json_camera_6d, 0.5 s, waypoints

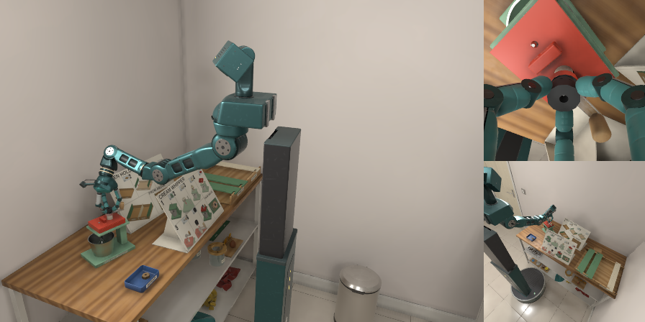R -586 207 1618, -2 93 37, 37 -34 86, 27, tips 0 -22 152, 19 11 152, -19 11 152. Base. Camera 1861, 2 -93 -37
{"arm": {"position": [-0.586, 0.207, 1.618], "rotation": [-0.928, -0.156, 0.339, 0.373, -0.341, 0.863], "gripper": 0.027, "thumb": [0.000, -0.022, 0.152], "index": [0.019, 0.011, 0.152], "middle": [-0.019, 0.011, 0.152]}, "base": [0.000, 0.000, 0.000]}

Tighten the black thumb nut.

{"arm": {"position": [-0.586, 0.208, 1.617], "rotation": [-0.100, -0.372, 0.923, 0.995, -0.022, 0.100], "gripper": 0.010, "thumb": [0.000, 0.000, 0.140], "index": [-0.008, -0.005, 0.134], "middle": [0.009, -0.006, 0.133]}, "base": [0.000, 0.000, 0.000]}
